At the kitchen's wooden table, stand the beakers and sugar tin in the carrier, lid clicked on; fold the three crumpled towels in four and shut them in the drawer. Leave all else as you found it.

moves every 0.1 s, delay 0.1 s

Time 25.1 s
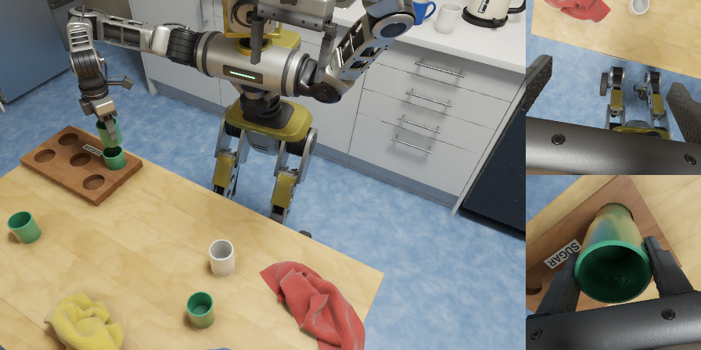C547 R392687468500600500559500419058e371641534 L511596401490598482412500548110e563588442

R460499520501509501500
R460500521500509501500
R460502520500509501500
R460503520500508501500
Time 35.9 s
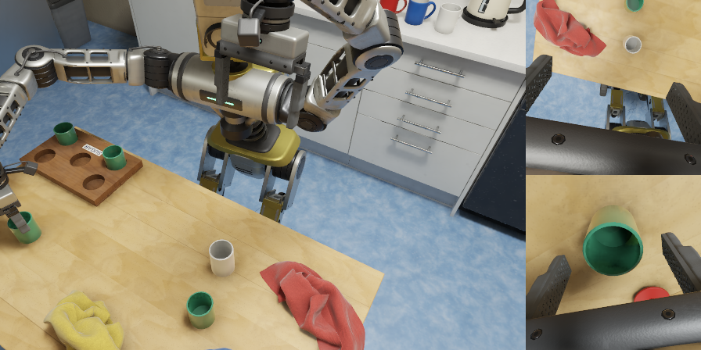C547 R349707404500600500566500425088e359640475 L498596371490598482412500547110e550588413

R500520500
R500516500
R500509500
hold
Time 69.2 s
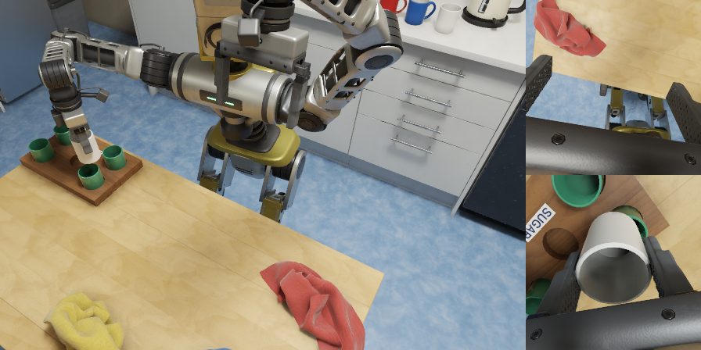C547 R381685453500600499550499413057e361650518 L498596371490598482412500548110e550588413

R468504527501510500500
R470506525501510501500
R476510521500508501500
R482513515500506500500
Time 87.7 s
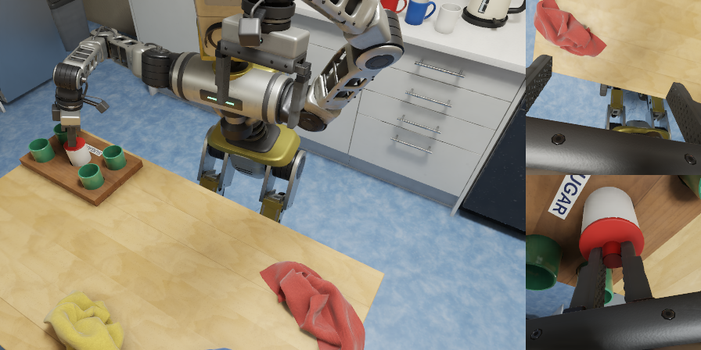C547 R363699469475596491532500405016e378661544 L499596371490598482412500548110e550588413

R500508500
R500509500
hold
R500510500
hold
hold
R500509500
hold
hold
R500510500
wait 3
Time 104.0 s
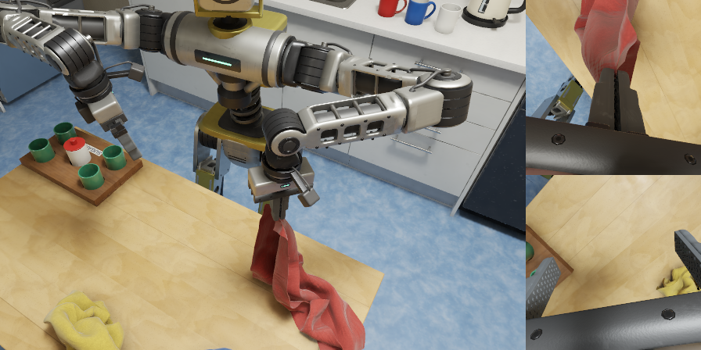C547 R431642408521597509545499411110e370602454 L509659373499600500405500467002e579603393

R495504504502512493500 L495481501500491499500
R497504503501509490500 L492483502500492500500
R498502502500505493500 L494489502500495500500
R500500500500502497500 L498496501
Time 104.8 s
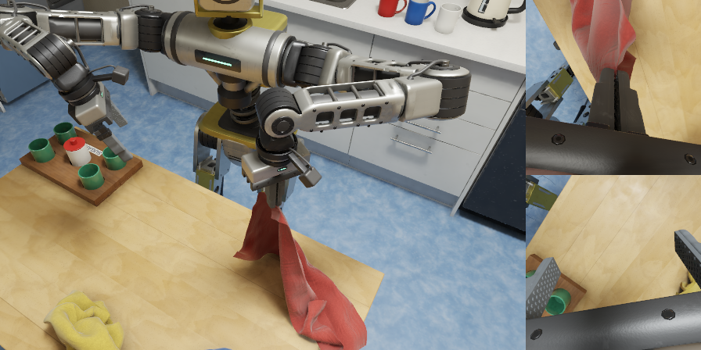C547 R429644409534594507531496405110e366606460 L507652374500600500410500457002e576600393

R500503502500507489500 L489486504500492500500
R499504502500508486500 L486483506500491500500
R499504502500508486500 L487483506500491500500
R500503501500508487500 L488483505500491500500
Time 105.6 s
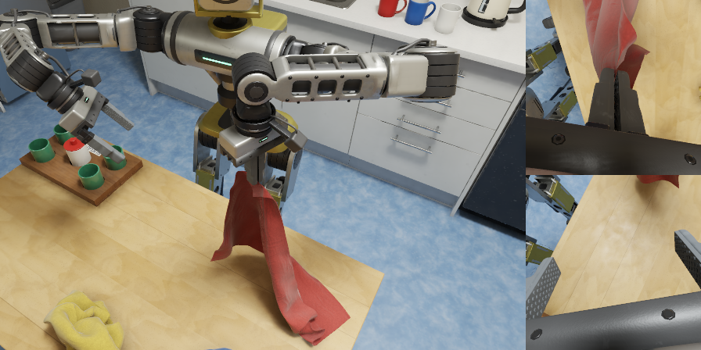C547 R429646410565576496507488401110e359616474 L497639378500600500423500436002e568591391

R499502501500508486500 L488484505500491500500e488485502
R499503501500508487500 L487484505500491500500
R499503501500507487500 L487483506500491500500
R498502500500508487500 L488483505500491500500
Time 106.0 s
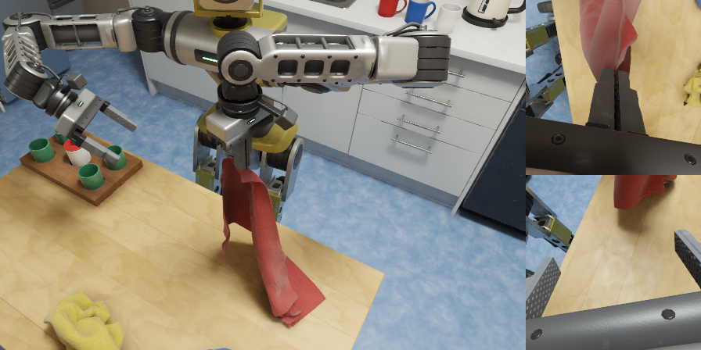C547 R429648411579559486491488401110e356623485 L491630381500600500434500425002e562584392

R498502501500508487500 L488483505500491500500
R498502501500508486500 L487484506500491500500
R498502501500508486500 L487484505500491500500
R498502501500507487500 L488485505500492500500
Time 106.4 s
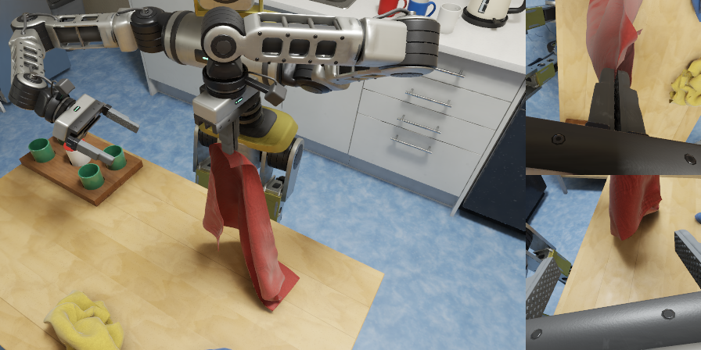C547 R428649411587542475476491403110e356627493 L485623383500600500445500417002e556579393

R498502500500507488500 L489485504500492500500
R498501500500507490500 L490486504500493500500
R498501500500506491500 L491488504500494500500e491490506
R498501501500504491500 L492490503500494500500
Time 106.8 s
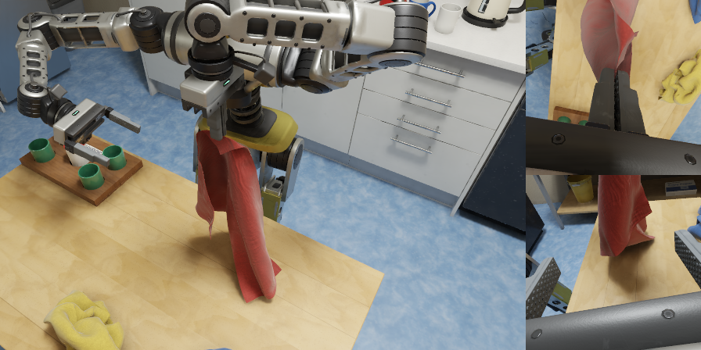C547 R427649411590529467467495406110e356629498 L481618385500600500453500412002e552576394

R498501501500504493500 L493491502500495500500
R499501500500504495500 L495493502500496500500
R499501500500503496500 L496495502500497500500
R499500500500501497500 L497496501500498500500
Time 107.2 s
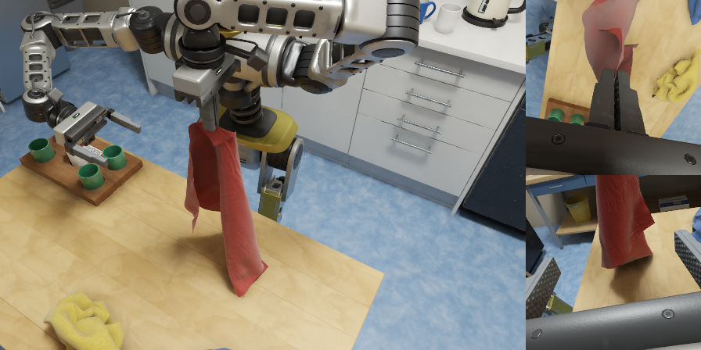C547 R426650412590520461461498408110e357630501 L479614386500600500459500409002e549573396

R499500500500500498500 L498497501
hold
hold
hold
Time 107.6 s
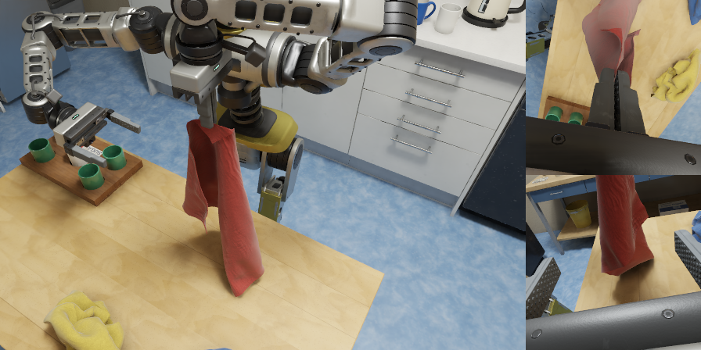C547 R426650412590517461460499408110e357631502 L478613386500600500460500408002e548572397

hold
hold
hold
hold
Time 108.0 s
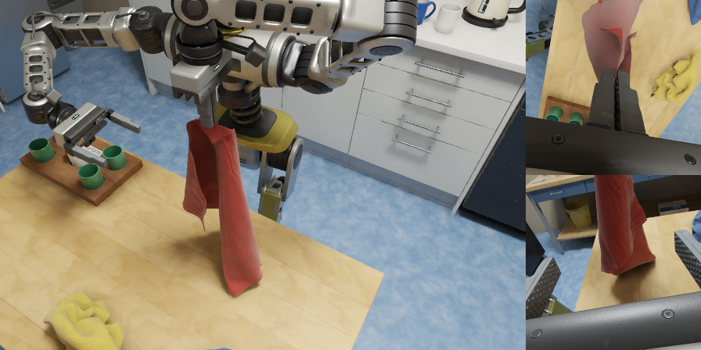C547 R426650412590518461460499408110e357631502 L478613386500600500460500408002e548572397

hold
hold
hold
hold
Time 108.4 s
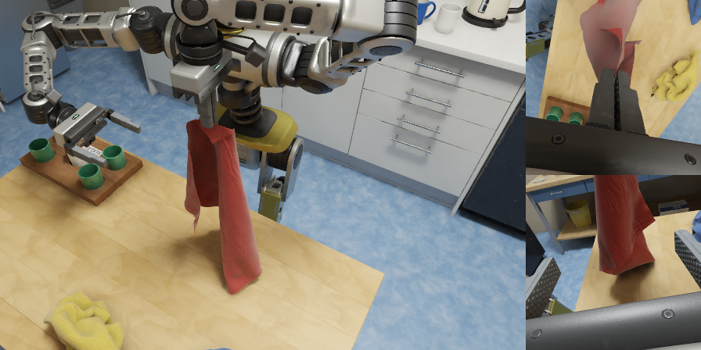C547 R426650412590518461460499408110e357631502 L478613386500600500460500408002e548572397

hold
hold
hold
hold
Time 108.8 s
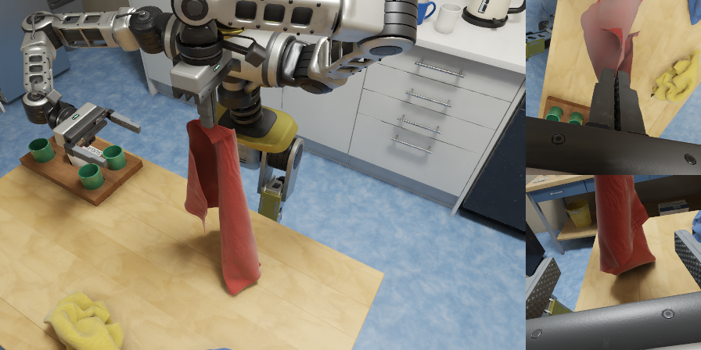C547 R426650412590518461460499408110e357631502 L478613386500600500460500408002e548572397

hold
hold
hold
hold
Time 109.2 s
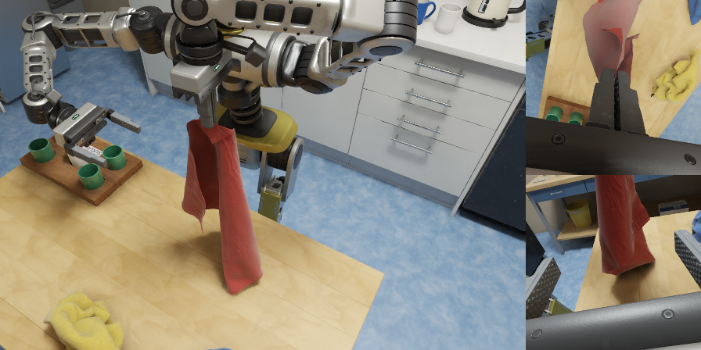C547 R426650412590518461460499408110e357631502 L478613386500600500460500408002e548572397

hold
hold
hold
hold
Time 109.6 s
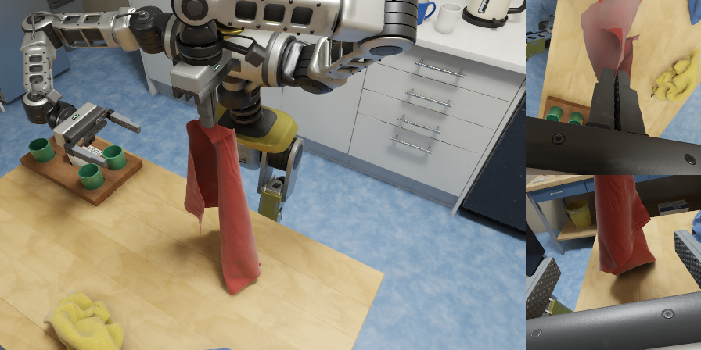C547 R426650412590518461460499408110e357631502 L478613386500600500460500408002e548572397

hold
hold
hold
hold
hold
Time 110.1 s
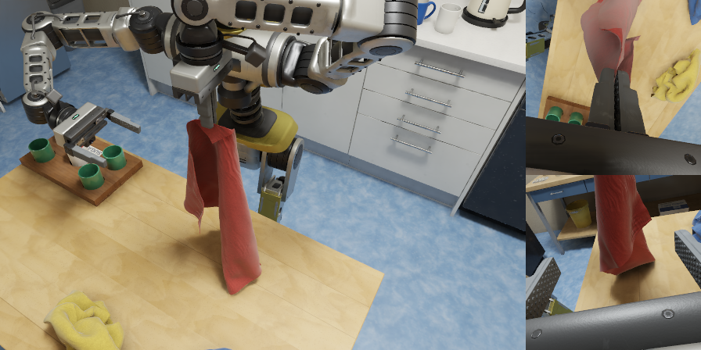C547 R426650412590518461460499408110e357631502 L478613386500600500460500408002e548572397

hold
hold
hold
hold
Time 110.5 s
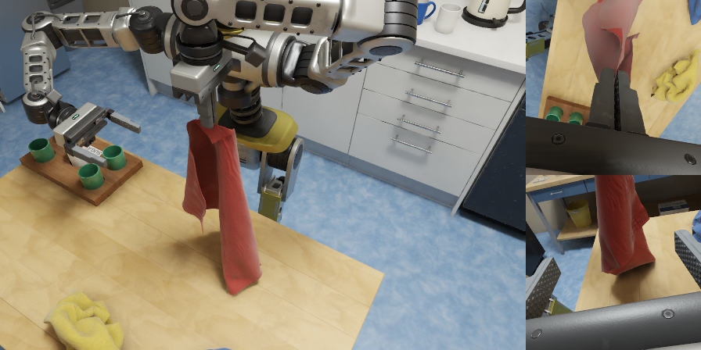C547 R426650412590518461460499408110e357631502 L478613386500600500460500408002e548572397

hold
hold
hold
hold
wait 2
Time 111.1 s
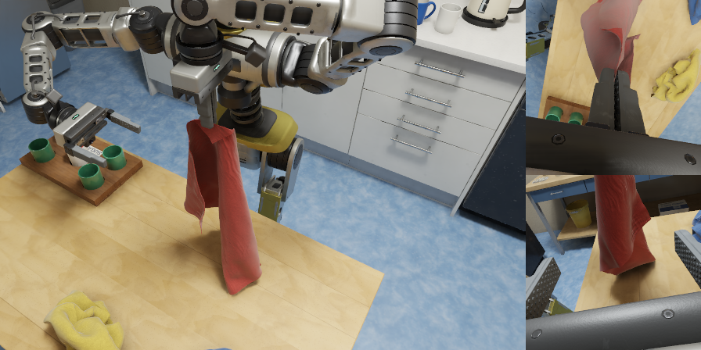C547 R426650412590518461460499408110e357631502 L478613386500600500460500408002e548572397

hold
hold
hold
R501500500500500500491 L500499499
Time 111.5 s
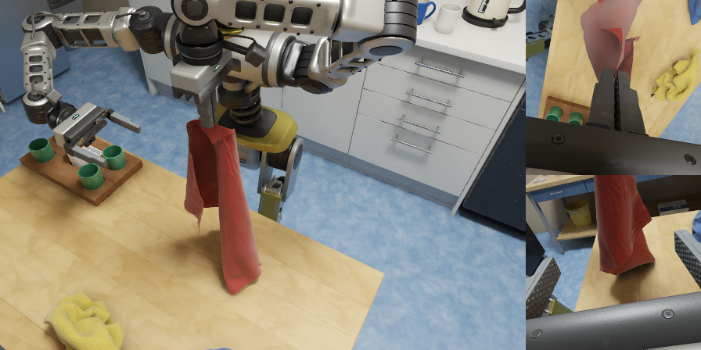C547 R426650412590518461460499408110e357631502 L478613386500600500460500408002e548572397

L500497499500502500500
R501500500500500499491 L500496500500504500500
R502500499 L500495500500506500500
R502499499500500500491 L500493499500508500500
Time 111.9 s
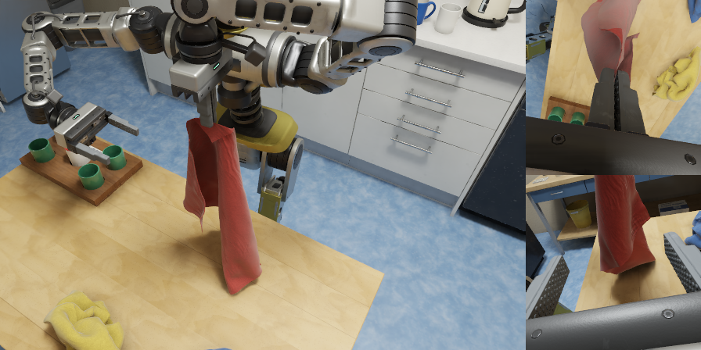C547 R426650412590517461460500408092e357631502 L478612386500600500457500410002e548572396

R503499499500500500500 L501492498500511500500
R504499499500500499494 L501490498500513500500
R505499498500499499500e499498495 L501488499500514500500
R505499498499499499500 L500487499500516500500
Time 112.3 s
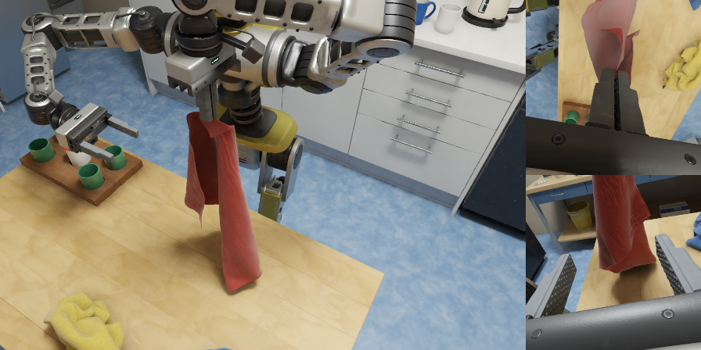C547 R428649411591516461460500408077e357631501 L478609385500600500444500417002e547572396

R504499498499499499500 L500487498500517500500
R505500499500499498500 L501488498500517500500e496498500
R505499498 L501490498500517500500e497498501
R505499498500500499500 L501492498500517500500e497500499
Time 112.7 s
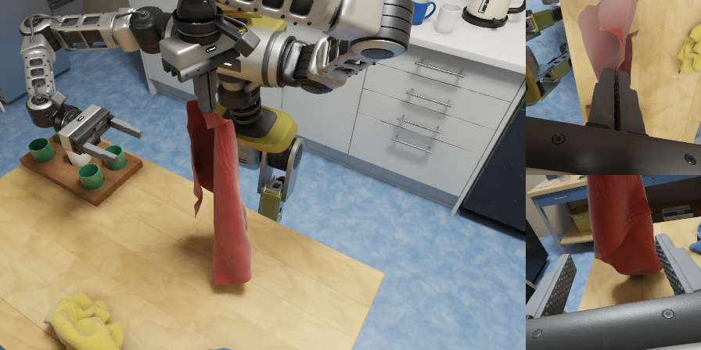C547 R430649410592514462462500408077e357631499 L478603385500600500425500434002e546572395

R505499498499499499500 L501494498500517500500e498499501
R505499498 L502496498500517500500e500496504
R505499498500499499500 L502497498500516500500e500498502
R505499499 L502497497500516500500
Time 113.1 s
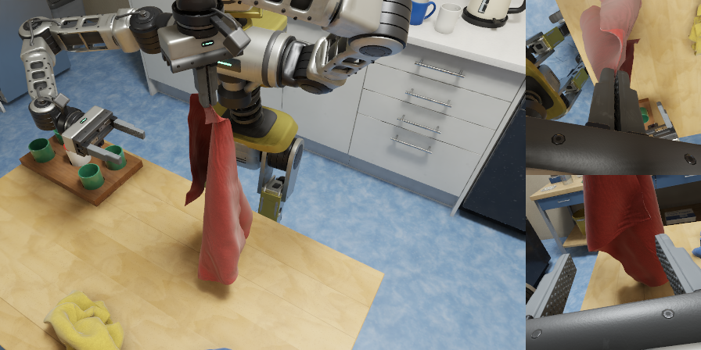C547 R432649409592513463463500407077e357632497 L479600384500600501410500456002e545572396

R504499498500500499500 L502498497500517500500e500499500
R505499498499499498500 L502498498500517500500e501496504
R505499499 L502497498499517500500
R505499498500499499500 L501497498499517500500e500498502
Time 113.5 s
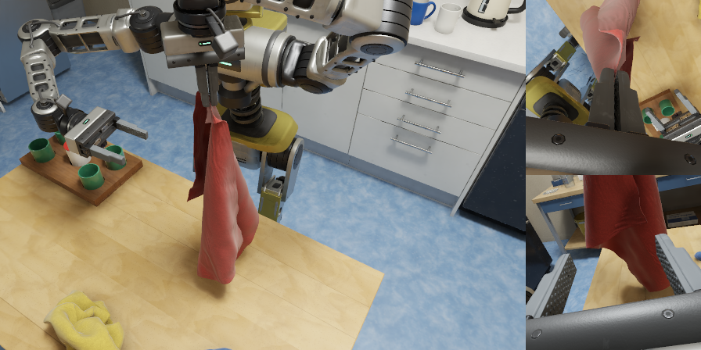C547 R434648408593511464464500407077e357633495 L480599383500600501402500479002e546571397

R505499498 L502497497500517500500e500496504
R505499498500500499500 L502497498500517500500
R505499499499499498500 L502498498500516500500
R505499498 L502498497500516500500e500498501
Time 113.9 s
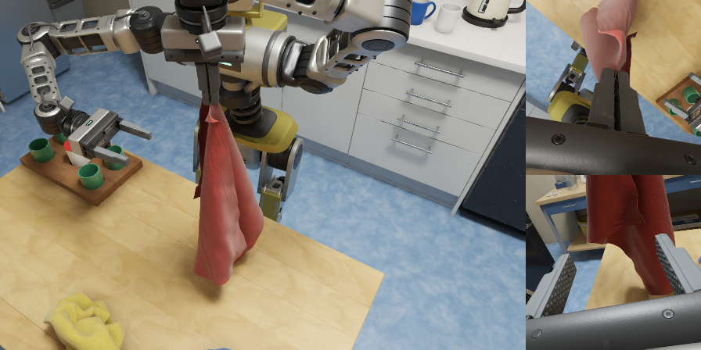C547 R436648408593509465465500406077e357633493 L481598382500600500400500505002e546570397

R504499498 L502498497500517500500e500495505
R505499498500500499500 L502497499500517500500
R505499498500499498500 L501497499500517500500
R505499498 L501497497500517499500
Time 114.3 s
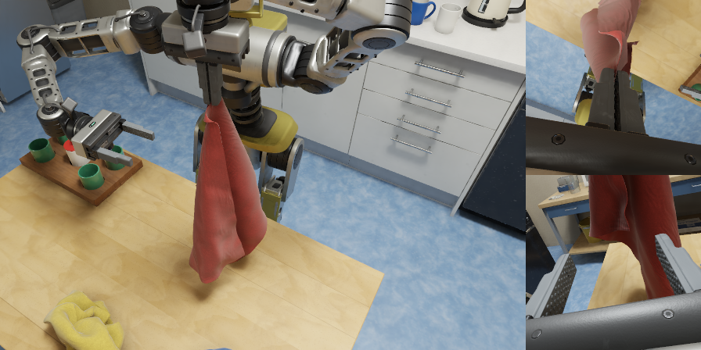C547 R438647407594507466466500406077e357634491 L481597381500600500405500530002e546570398

R505499498499499499500 L502497497500517499500e499498502
R505499499 L502498498500516500500e501495505
R504499499500499499500 L502498498500515500500
R504499499 L501498498500514500500
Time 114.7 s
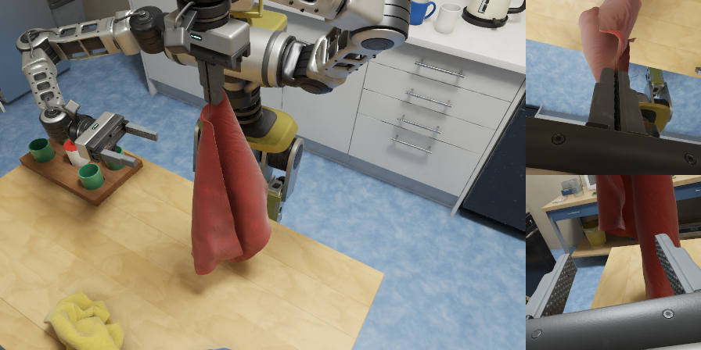C547 R441647406594505467467500406077e357636488 L482596380500600500417500556002e545570398

R503499498500500499500 L501498498500512500500
R503499499499500499500 L501498499500509500500
L501499499500507500500
R501500500 L500499499500505500500
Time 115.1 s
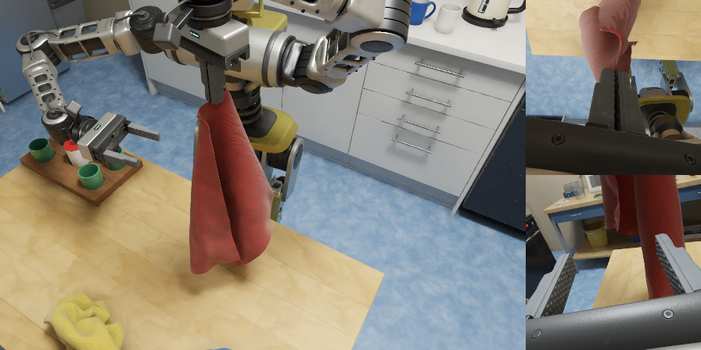C547 R442646405595504468468500405077e357636487 L483595379500600500427500568002e545571397

R501500500 L500499500500503500500
R501500500 L500500500
hold
hold
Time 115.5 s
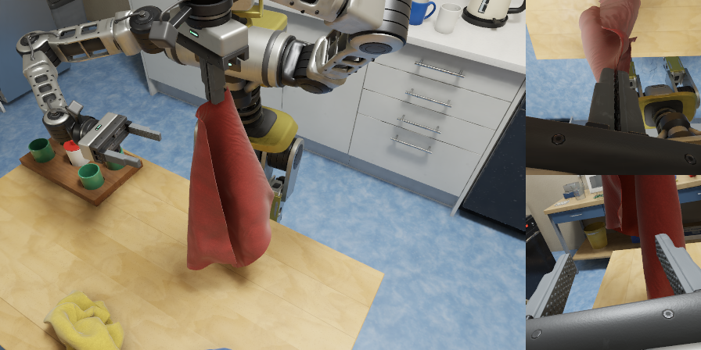C547 R442646405595504468468500405077e357636487 L483595379500600500430500571002e545571396

hold
hold
hold
hold
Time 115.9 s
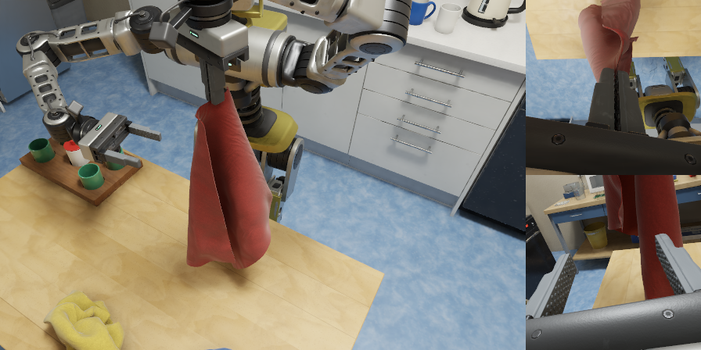C547 R442646405595504468468500405077e357636487 L483595379500600500430500571002e545571396

hold
hold
hold
hold
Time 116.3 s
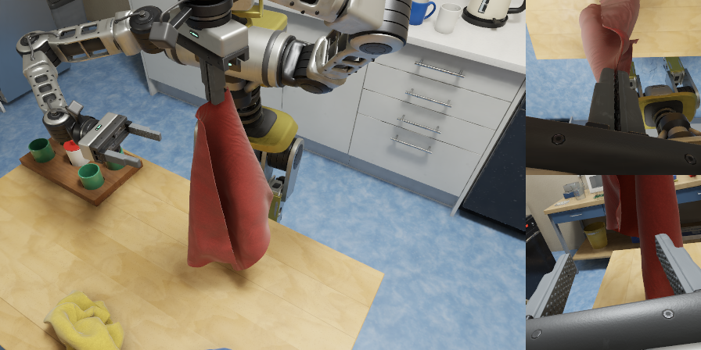C547 R442646405595504468468500405077e357636487 L483595379500600500430500571002e545571396

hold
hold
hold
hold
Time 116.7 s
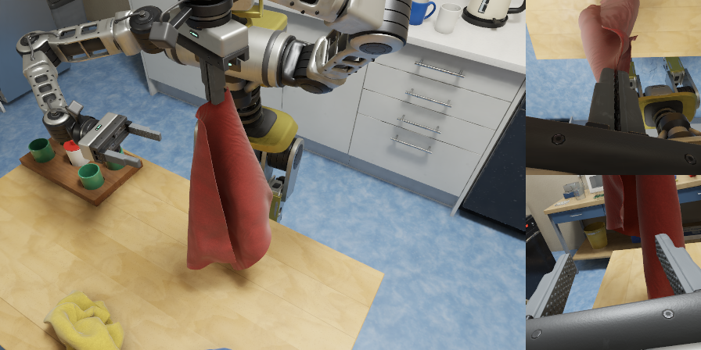C547 R442646405595504468468500405077e357636487 L483595379500600500430500571002e545571396

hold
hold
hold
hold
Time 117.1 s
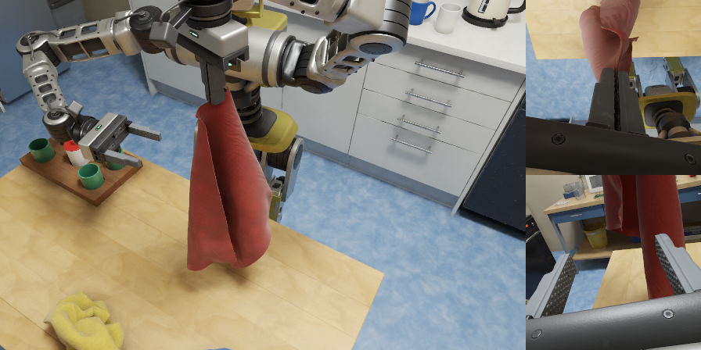C547 R442646405595504468468500405077e357636487 L483595379500600500430500571002e545571396

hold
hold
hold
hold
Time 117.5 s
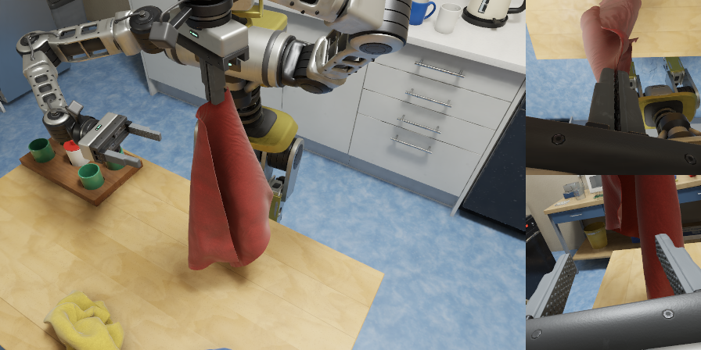C547 R442646405595504468468500405077e357636487 L483595379500600500430500571002e545571396

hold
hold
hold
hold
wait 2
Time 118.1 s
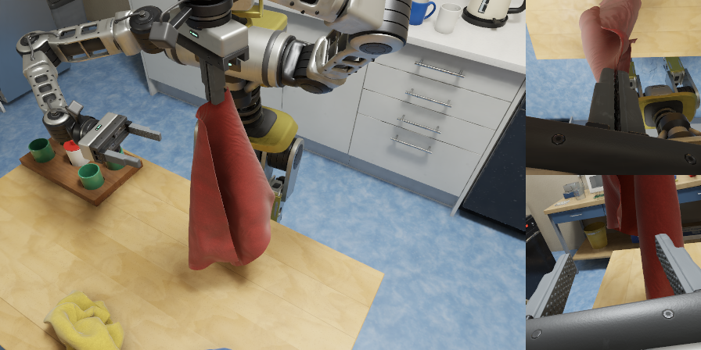C547 R442646405595504468468500405077e357636487 L483595379500600500430500571002e545571396

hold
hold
R505502498500499500491
R512504496
R519506493500499500491
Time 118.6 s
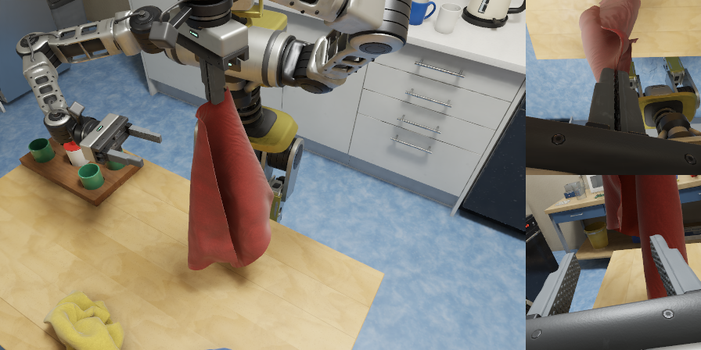C547 R444647405595504469468500405068e357637486 L483595379500600500430500571002e545571396

R523507492500498500500
R525507491500498500491
R525507490500498500500
R525508491500498500496
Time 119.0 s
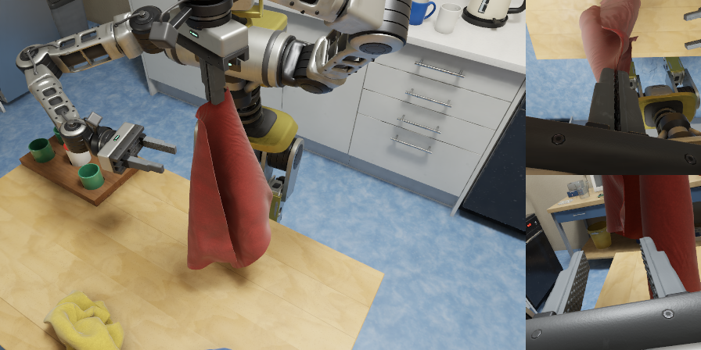C547 R455650400596503472472500404050e361641474 L483595379500600500430500571002e545571396

R524508492
R520506493500499500500e508503481
R514504495
R507502497
